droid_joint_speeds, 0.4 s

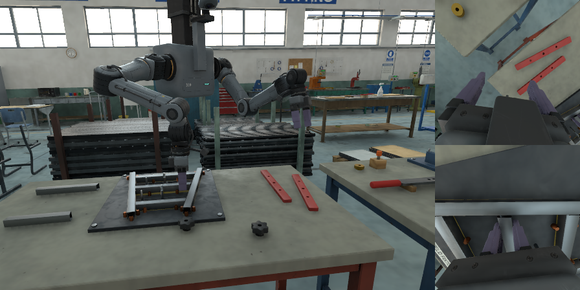R joints 69 67 -91 97 -70 -11 -111, 423 -415 23, 0 0 -100, 77 -64 0, 24. L joints 44 -11 -10 75 -2 -106 17, 658 77 208, 24 -7 -97, -1 -100 7, 94. Torso joints 490. Base. Camera 1127 -973 409, -66 71 -25, 73 68 -2

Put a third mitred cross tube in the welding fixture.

[-0.03, -0.01, -0.01, -0.02, 0.04, -0.01, -0.01, 1.00, 0.00, 0.00, 0.00, 0.00, 0.00, 0.00, 0.00, 0.00, 0.000, 0.000, 0.000, 0.000]
